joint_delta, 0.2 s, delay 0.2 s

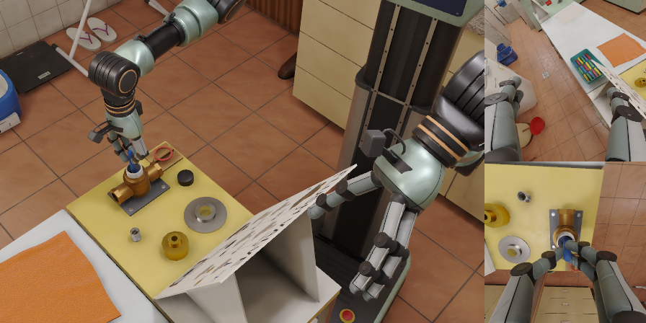R joints 3 25 90 25 -93 95, 436 -389 131, 0 0 -100, -9 -100 0, 2, tips 0 -11 145, 12 8 146, -12 8 147. L joints 26 -7 123 10 -103 49, 590 152 485, 70 -28 -66, -60 -72 -34, 126, tips 0 75 145, 12 -74 147, -12 -74 147. Torso joints 931. Base. Camera 938 245 1036, -53 -36 -77, -57 82 1

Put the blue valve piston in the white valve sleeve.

R499495491495510496498t500502500i500499500m500498500 B500500500
